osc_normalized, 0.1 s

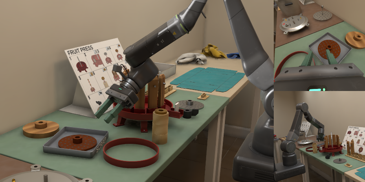R 578 266 103, 33 72 -61, 91 -41 0, 46. Base. Camera -51 1274 542, 43 -86 -28, -89 -45 2

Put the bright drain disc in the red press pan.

[-0.142, -0.065, 0.071, 0.000, 0.000, 0.000, 0.16, 0.000, 0.000, 0.000]
